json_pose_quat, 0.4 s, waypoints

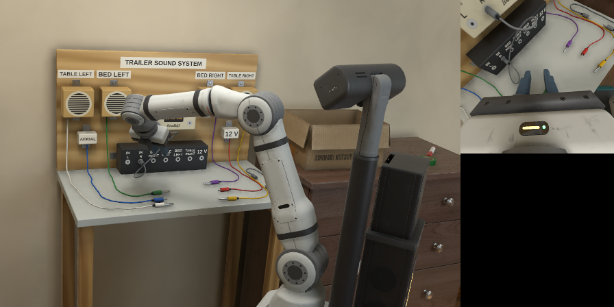R 594 -163 134, 4 -70 -71, -100 -4 -1, 26. Base. Camera -257 1293 686, 37 -88 -31, -91 -41 9
{"arm": {"position": [0.594, -0.163, 0.134], "rotation": [0.258, 0.667, -0.642, 0.277], "gripper": 0.026}, "base": [0.000, 0.000, 0.000]}

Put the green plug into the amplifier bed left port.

{"arm": {"position": [0.587, -0.125, 0.078], "rotation": [0.317, 0.504, -0.775, 0.209]}}
